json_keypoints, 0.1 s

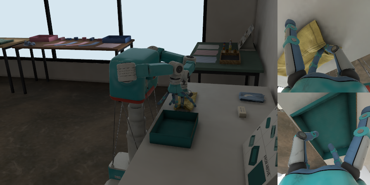R 375 -345 145, -1 -1 -100, 40 -91 0, 40, tips 0 -27 123, 96 0 108, 0 26 123, -93 0 111. L 368 -83 24, 0 1 -100, 6 -100 -1, 0, tips 0 6 125, 84 0 118, 0 -7 123, -83 0 118. Base. Camera 699 -1791 781, -33 88 -35, 94 34 -4
{"right": {"points": [375.8, -344.7, 265.0, 363.1, -318.2, 144.9, 387.2, -372.7, 145.1], "thumb": [0.0, -26.8, 122.9], "index": [96.1, 0.0, 108.4], "middle": [0.0, 26.3, 123.0], "ring": [-93.2, 0.0, 111.2]}, "left": {"points": [368.6, -84.3, 144.5, 368.6, -93.3, 24.4, 367.4, -73.4, 24.6], "thumb": [0.0, 6.2, 124.6], "index": [84.3, 0.0, 117.8], "middle": [0.0, -6.9, 123.0], "ring": [-83.3, 0.0, 118.3]}, "base": [0.0, 0.0, 0.000]}

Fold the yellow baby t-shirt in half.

{"right": {"points": [375.8, -344.7, 265.0, 363.0, -318.1, 144.9, 387.3, -372.9, 145.1], "thumb": [0.0, -26.6, 122.8], "index": [95.9, 0.0, 108.8], "middle": [0.0, 27.1, 123.1], "ring": [-96.5, 0.0, 108.0]}, "left": {"points": [368.7, -80.0, 159.9, 368.8, -89.0, 39.8, 367.5, -69.0, 39.9], "thumb": [0.0, -19.7, 105.7], "index": [80.5, 0.0, 119.5], "middle": [0.0, 23.8, 98.2], "ring": [-80.1, 0.0, 120.2]}}
